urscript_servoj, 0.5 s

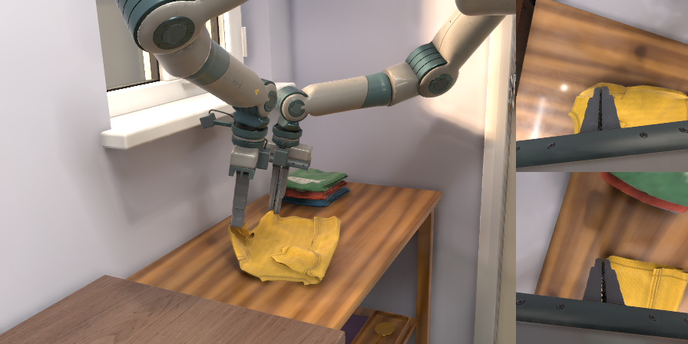R joints 37 -2 -67 67 26 -76 116, 575 110 819, 19 9 -98, -81 -55 -21, 3. L joints 55 55 -102 114 -142 64 -61, 465 321 875, 20 6 -98, 65 -75 9, 2. Torso joints 943. Base. Camera -388 1034 1285, 71 -65 -27, -68 -73 -5
servoj([0.6496, -0.0352, -1.1700, 1.1673, 0.4589, -1.3218, 2.0307]) # right
rq_move(249) # right
servoj([0.9603, 0.9595, -1.7833, 1.9970, -2.4866, 1.1208, -1.0722]) # left
rq_move(251) # left
set_torso([0.943])
set_base([0.000, 0.000, 0.0000])

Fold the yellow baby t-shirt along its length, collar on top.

servoj([0.5796, 0.0583, -1.1771, 1.3666, 0.3629, -1.2922, 2.1095]) # right
rq_move(251) # right
servoj([0.8906, 0.9961, -1.7486, 2.1455, -2.5486, 1.1610, -0.8866]) # left
rq_move(255) # left
set_base([0.000, 0.000, -0.0005])
